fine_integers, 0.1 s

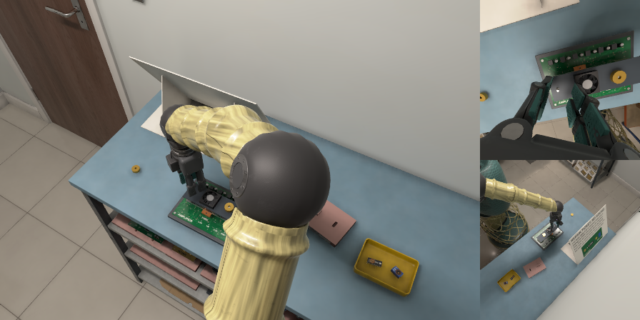R 694 -23 107, -1 -1 -100, -74 -67 1, 37. Base. Camera 129 -306 997, 59 15 -79, 22 -98 -3
69374,-2302,10714,28628,-12690,-50,3669,0,0,0

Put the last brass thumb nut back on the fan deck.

71161,2835,9985,30339,-7898,-49,3670,-3,0,6
